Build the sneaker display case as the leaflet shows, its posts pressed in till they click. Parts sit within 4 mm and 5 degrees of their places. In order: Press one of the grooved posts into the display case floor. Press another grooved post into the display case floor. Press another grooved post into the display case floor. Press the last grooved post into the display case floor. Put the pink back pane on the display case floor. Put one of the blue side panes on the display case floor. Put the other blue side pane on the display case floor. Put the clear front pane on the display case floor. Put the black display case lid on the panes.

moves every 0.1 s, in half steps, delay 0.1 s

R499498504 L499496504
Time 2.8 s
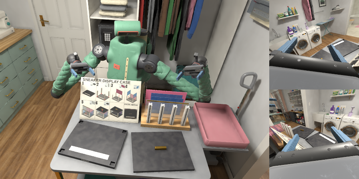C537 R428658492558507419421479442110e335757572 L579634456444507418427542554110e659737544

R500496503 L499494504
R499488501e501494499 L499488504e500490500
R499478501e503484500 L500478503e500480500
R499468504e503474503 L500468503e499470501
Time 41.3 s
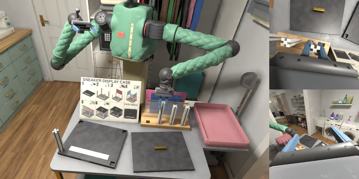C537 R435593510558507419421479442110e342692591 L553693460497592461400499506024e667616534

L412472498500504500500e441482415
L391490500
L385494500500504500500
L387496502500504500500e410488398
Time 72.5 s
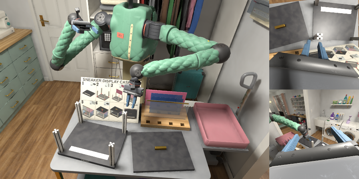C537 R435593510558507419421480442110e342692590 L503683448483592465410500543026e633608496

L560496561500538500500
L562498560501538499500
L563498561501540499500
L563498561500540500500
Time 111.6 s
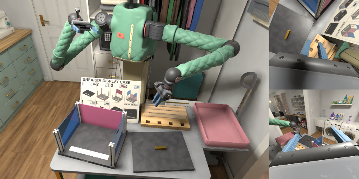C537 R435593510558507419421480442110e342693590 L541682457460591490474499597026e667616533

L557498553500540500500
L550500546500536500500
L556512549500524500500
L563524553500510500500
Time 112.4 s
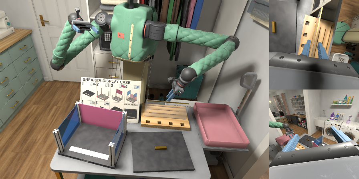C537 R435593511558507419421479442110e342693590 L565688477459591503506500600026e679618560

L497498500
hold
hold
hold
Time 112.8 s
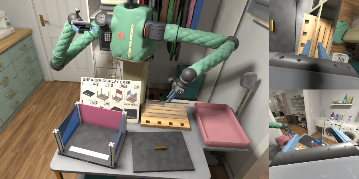C537 R435593510558507419421480442110e342693590 L565689477459591503506499600026e679618561

L497514506
L493534504
L492548503
L492554503499500499500
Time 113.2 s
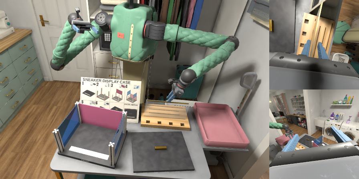C537 R435593511558507419421479442110e342693590 L565692477459591503506500600026e679618560

L492544503
L493532504
L496514504
hold
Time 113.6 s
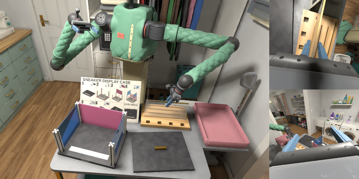C537 R435593510558507419421480442110e342693590 L563702477459591503506500600026e678618556

hold
L500496503500500500474
hold
hold
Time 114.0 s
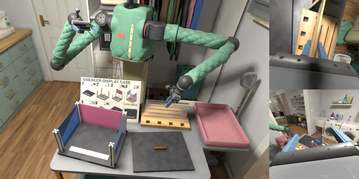C537 R435593511558507419421480442110e342693590 L563703477459591503506500600013e678618556

hold
L497492506
L497472506
L499446504
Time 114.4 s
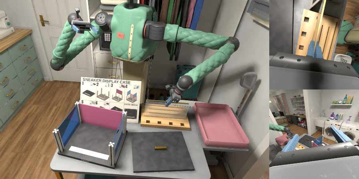C537 R435593510558507419421480442110e342693590 L563702477459591502506501600004e678618556

L497416503
L493394502
L486384495
L480382489
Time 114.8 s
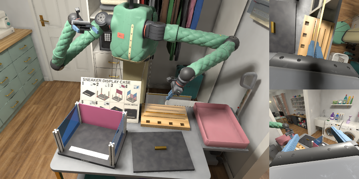C537 R435593511558507419421479442110e342693590 L563685477459591503506500600004e679617559

L469388481
L457392472
L443404464
L432414456
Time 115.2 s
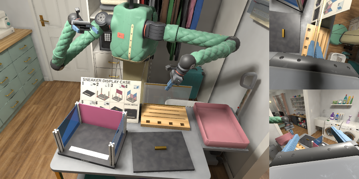C537 R435593510558507419421480442110e342693590 L556663472459591503506500600004e676616553

Re504502499 L422432452499504501500e449476397
L414444447499506501500e439468393
L407456443499506501500
L404470440500506500500
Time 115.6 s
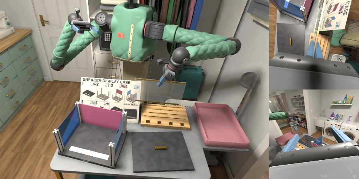C537 R435593510558507419421480442110e342693590 L539650461459591504509500600004e667612534

L404484440500506500500
L403490439
L406494442497504500500e414478408
L406494442497504500500
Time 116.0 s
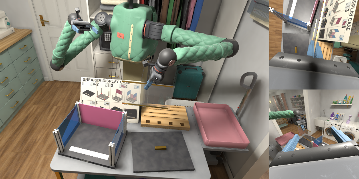C537 R435593510558507419421480442110e342693589 L520648448459591506512499599004e652607513

L404494440
L404496438500504500500
L406496439e399490424
L406496439499504501500e396488429
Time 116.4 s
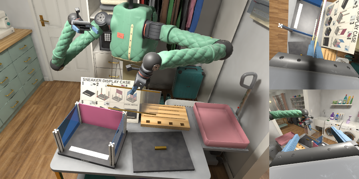C537 R435593510558507419421480442110e342693589 L500648435460591507516499599004e634603497

L403494439
L406496439499504501500
L407496440
L406496439499504499500
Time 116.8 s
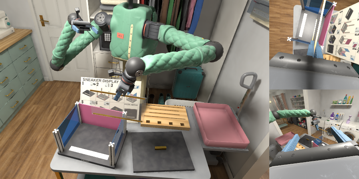C537 R435593510558507419421480442110e342693589 L480648421459591508519500598004e614601484

L407496440e378500451
L406496439499504501500e374502455
L406494439499504501500e371506461
L407496440e368512466
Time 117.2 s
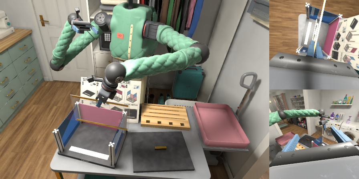C537 R435593510558507419421480442110e342692589 L460648408460591509521499598004e591600474

L412502445497502500500e367514471
L423512450499502501500e377522478
L449522464500502500500e406528487
L473528479e435528492
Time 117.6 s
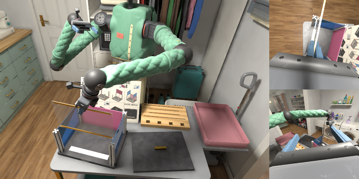C537 R435593510558507419421480442110e342692589 L442650396460591510523500597004e569601469

L493516493e462520496
Le470514496
L504494501
hold
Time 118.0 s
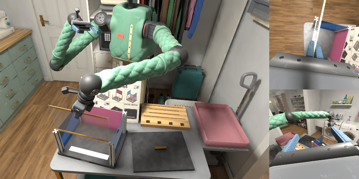C537 R435593511558507419421480442110e342692589 L440653395460591510524500597004e563603468

hold
hold
L501496501
L503496500
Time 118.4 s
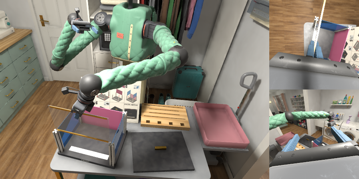C537 R435593511558507419421480442110e342692589 L440654394460591510524500597004e563603468

hold
L503496503
hold
hold
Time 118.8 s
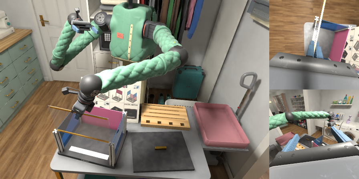C537 R435593511558507419421480442110e342692589 L440654394460591510523500597004e563603468

L501498504
L503500503499500501500
L503502503
L503504503
L501510504
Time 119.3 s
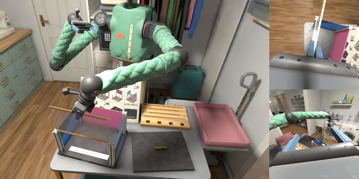C537 R435593511558507419421480442110e342692589 L441655394460591509523500597004e564604468

L501514504
L500510503
L501500501
hold
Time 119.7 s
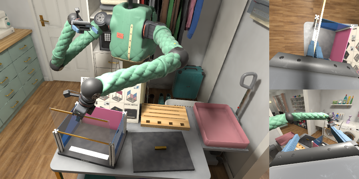C537 R435593511558507419421480442110e342692589 L440658394460591509523500597004e564606468

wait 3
L500494503
hold
L501494504
hold
hold
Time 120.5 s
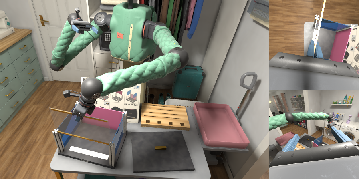C537 R435593510558507419421480442110e342692589 L440658394460591509523500597004e564606468

hold
L500514503
L500538503
L501564501
L503578503
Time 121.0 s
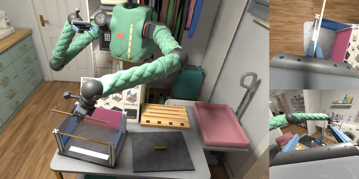C537 R435593511558507419421480442110e342692589 L440662395460591509523501597004e564608468

L503588503
L503588503e470552496
L500586503e466546498
L501584504e466550498
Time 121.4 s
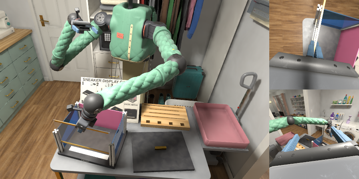C537 R435593510558507419421480442110e342692589 L441680394460591510524500597004e563616468

L501568504499500499500
L503554503
L500534503
L503524503
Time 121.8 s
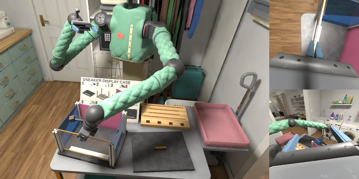C537 R435593510558507419421480442110e342692589 L440695394460591509523501597004e562623468

L503510503
hold
hold
L500496503500500500522
hold
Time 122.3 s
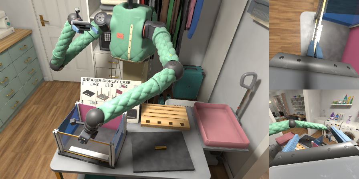C537 R435593511558507419421480442110e342692589 L441699394460591509523500597004e561625468

hold
hold
L501494501
L501474501
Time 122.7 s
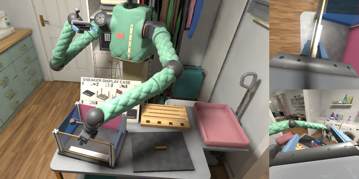C537 R435593511558507419421480442110e342692589 L440699395460591509523500597026e561625468

L504446501
L517418505
L533408509500500500518
L564426515500496500500
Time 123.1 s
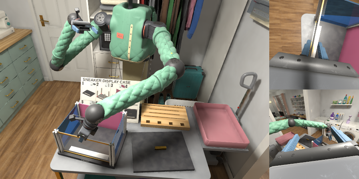C537 R435593510558507419421480442110e342692589 L442690395460591509523500597026e564621468

L592452517500492500500e574482510
L611482518501492501500e589490517
L615494517501492501500e589500520
L618502520500492500500
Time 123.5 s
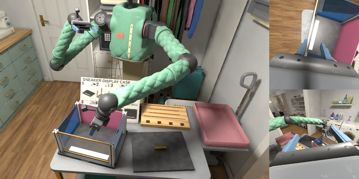C537 R435593511558507419421480442110e342692589 L458679398460591507519501598044e581614471

L611500521500492500500
L613500521500492500500
L611500521501494501500
L613500521501494501500
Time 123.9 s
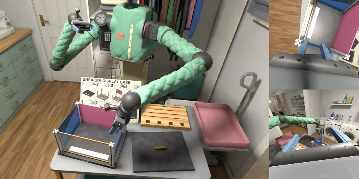C537 R435593510558507419421480442110e342692589 L482680401459591505513501599044e604615478

L611500521500492500500e573504537
L612500520500492500500e573500540
L612500523500492500500e570502543
L609504523500492500500e566508544
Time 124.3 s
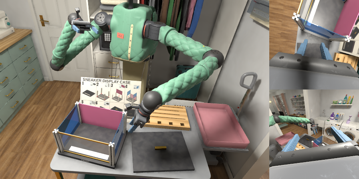C537 R435593510558507419421479442110e342692589 L506681405458591502508501600044e623615488

L611510521500490500500e563510547
L605522518501490501500e556510543
L602534518501488501500
L595554517
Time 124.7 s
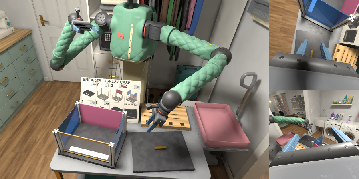C537 R435593511558507419421479442110e342693589 L528684409457590500501501600044e639616500

L581570517500494500500
L565590513
L550598509500496500500
L530598507500496500500
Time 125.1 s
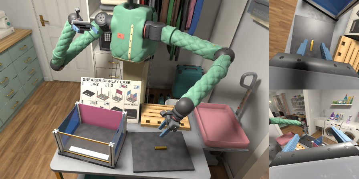C537 R435593511558507419421479442110e342693589 L546699411457590498496501600044e648620509

L518592507e483522483
Re503500503 L509574506499498499500e480520480
L504550504499498499500
L501522504
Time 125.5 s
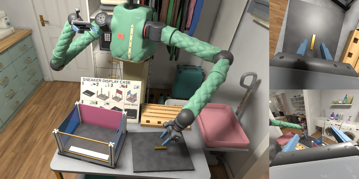C537 R435593510558507419421480442110e342693589 L551718412457590497494500600044e648625509

L500506503
hold
hold
hold
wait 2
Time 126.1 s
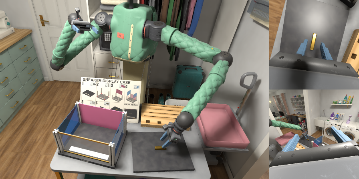C537 R435593510558507419421480442110e342692590 L551722412457590497493501600044e648626509

L497494503
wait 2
L499496501
hold
L497504503
L494518503
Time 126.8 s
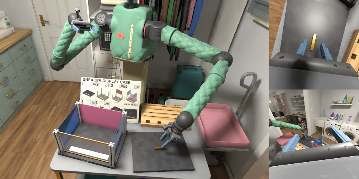C537 R435593510558507419421480442110e342692590 L551722412457590497493501600044e647626508

L492532500503498500500
L489542500
L490540502500500500500
L494530503
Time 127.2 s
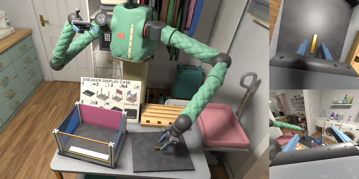C537 R435593510558507419421480442110e342692590 L550728412457590498493499600044e645628506

L496516504
L497506503
hold
hold
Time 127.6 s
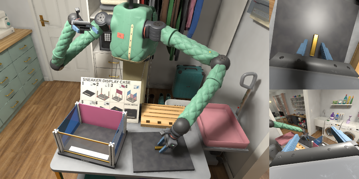C537 R435593510558507419421480442110e342692590 L549733412457590497493500600044e644630505

L500496503500500500460
L500496503500500500460
L500496503500500500462
hold
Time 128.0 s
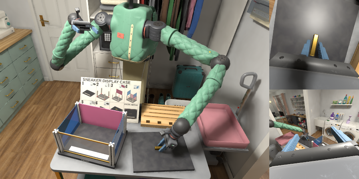C537 R435593510558507419421480442110e342692590 L549733412457590497493500600016e644630505

hold
hold
L499482501
L499458501
L499424501e504476501
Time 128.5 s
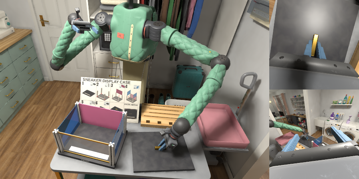C537 R435593510558507419421480442110e342692590 L549732412457590498493499600016e644630505

L499396504e509470506
L499376504e511468508
L499376504e509472506
L499378501e504470501
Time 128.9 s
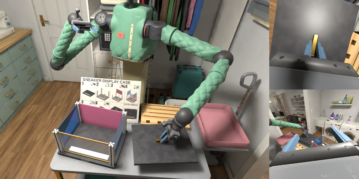C537 R435593511558507419421479442110e342692591 L549711412457590497493500600016e648624509

L500378500
L490380502
L473382505
L446404509500502500500
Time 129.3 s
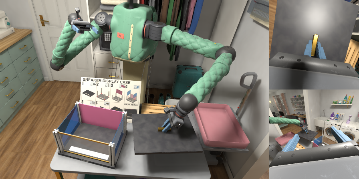C537 R435593510558507419421480442110e342692590 L548688412457590497493500600016e651617511

L414434511500508500500
L390466516500512500500e438492440
L383484514499512501500e434494439
L384490516499510501500e431498439
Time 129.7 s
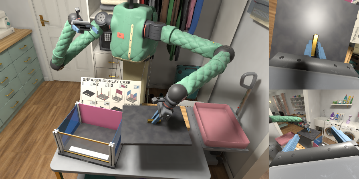C537 R435593510558507419421480442110e342692590 L530677414457590500499499600016e644614505

L383494517500510500500e424502437
L384492519500512500500e420502439
L386494517499512501500e414498439
L386494514499510501500
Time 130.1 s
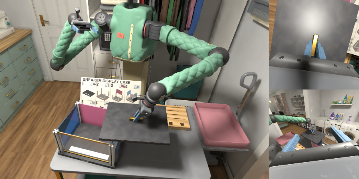C537 R435593510558507419421480442110e342692590 L506677417457590503507500600016e631613494

L386492514500510500500
L384492516500510500500
L381492519500510500500
L384494516499510501500e399502452
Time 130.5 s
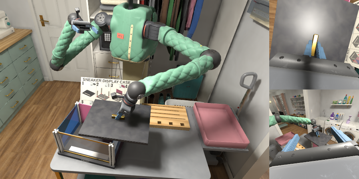C537 R435593510558507419421480442110e342692589 L481677419458590506514499599016e615613483

L383494517499510501500
L387498516500510500500
L397508514500510500500
L418516512
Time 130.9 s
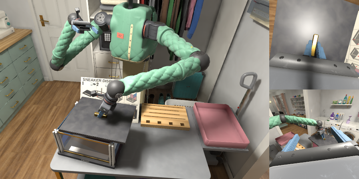C537 R435593510558507419421480442110e342692589 L458677422458590510521499598016e596613475

L449522509
L476518505
hold
hold
